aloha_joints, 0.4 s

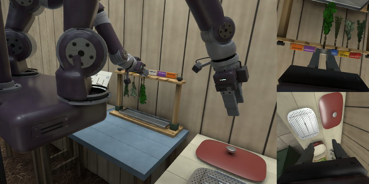R joints 45 2 38 102 -1 12 49, 363 -490 1120, 31 -31 -90, 95 0 32, 60. L joints -35 17 47 87 50 -43 -25, 564 -22 1134, 91 1 -42, 0 100 2, 25. Torso joints 833. Base. Camera -201 -537 1277, 79 56 -26, 59 -81 5
[-0.613, 0.296, 0.813, 1.522, 0.873, -0.758, -0.442, 0.26, 0.781, 0.040, 0.655, 1.781, -0.012, 0.215, 0.854, 0.64, 0.833, 0.000, 0.000, 0.000]

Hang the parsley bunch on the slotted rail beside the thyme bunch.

[-0.594, 0.331, 0.787, 1.485, 0.876, -0.726, -0.463, 0.19, 0.780, 0.042, 0.655, 1.780, -0.013, 0.216, 0.855, 0.64, 0.833, 0.000, 0.000, 0.000]
